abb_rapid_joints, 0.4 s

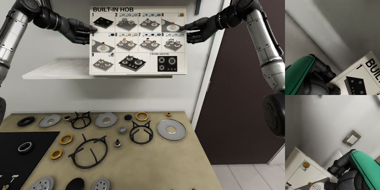R joints 84 23 -20 51 64 -72 79, 709 -196 617, 32 93 -17, 81 -36 -45, 2, tips 16 35 125, 24 52 125, 5 52 124, -13 51 121, -27 54 109. L joints 86 24 -26 49 67 -69 80, 717 195 613, 34 -93 -18, -81 -38 45, 3, tips 16 -34 125, 21 -52 125, 5 -51 123, -13 -50 122, -28 -53 110. Torso joints 393. Base. Camera 96 -2 655, 86 -2 -51, -2 -100 0
T_ROB_R: MoveAbsJ [84.1,22.8,-20.1,50.9,63.6,-72.2,78.9], vmax, fine, tool0;
T_ROB_R: g_MoveTo 2.4;
T_ROB_R: Set_thumb [16.3,34.6,125.3];
T_ROB_R: Set_index [24.5,52.2,125.4];
T_ROB_R: Set_middle [4.5,51.9,124.0];
T_ROB_R: Set_ring [-13.0,50.9,121.4];
T_ROB_R: Set_little [-27.2,54.0,109.0];
T_ROB_L: MoveAbsJ [85.5,24.4,-25.9,49.4,67.3,-69.1,80.0], vmax, fine, tool0;
T_ROB_L: g_MoveTo 2.8;
T_ROB_L: Set_thumb [15.6,-33.6,124.7];
T_ROB_L: Set_index [21.3,-51.5,125.0];
T_ROB_L: Set_middle [4.8,-51.3,123.1];
T_ROB_L: Set_ring [-12.6,-49.8,122.2];
T_ROB_L: Set_little [-28.3,-52.7,110.2];
Set_torso [392.7];
Set_base [0.0,0.0,0.0];

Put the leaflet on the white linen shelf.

T_ROB_R: MoveAbsJ [84.5,23.9,-19.3,49.4,64.3,-72.8,76.9], vmax, fine, tool0;
T_ROB_R: g_MoveTo 20.6;
T_ROB_R: Set_thumb [15.2,24.7,124.0];
T_ROB_R: Set_index [24.8,65.9,125.3];
T_ROB_R: Set_middle [4.5,65.4,125.0];
T_ROB_R: Set_ring [-12.9,65.9,121.4];
T_ROB_R: Set_little [-28.2,68.5,109.0];
T_ROB_L: MoveAbsJ [86.3,25.2,-25.2,47.4,68.0,-69.9,77.8], vmax, fine, tool0;
T_ROB_L: g_MoveTo 22.0;
T_ROB_L: Set_thumb [15.3,-23.4,123.8];
T_ROB_L: Set_index [21.2,-67.0,125.4];
T_ROB_L: Set_middle [4.8,-65.2,124.6];
T_ROB_L: Set_ring [-12.5,-64.2,121.7];
T_ROB_L: Set_little [-26.7,-70.7,108.8];
Set_base [0.1,0.0,0.0];
